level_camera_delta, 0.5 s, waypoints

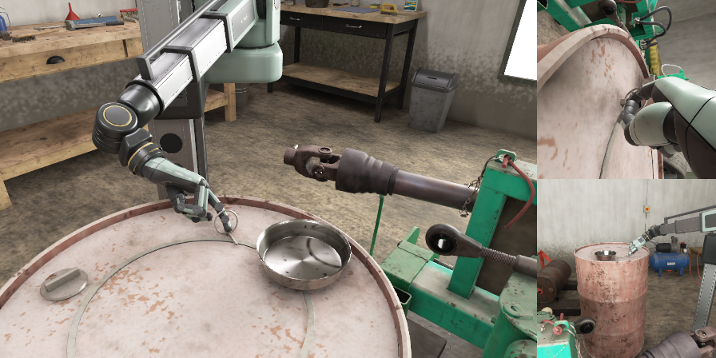R -130 430 562, 17 74 -65, 98 -8 17, 0, tips 33 78 94, 27 110 121, 5 40 64, -10 38 59. Camera 1313, 1 50 87, 100 -1 0

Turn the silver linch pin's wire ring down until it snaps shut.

R502498494536500518500t500501500i503499501m500499500r500500500
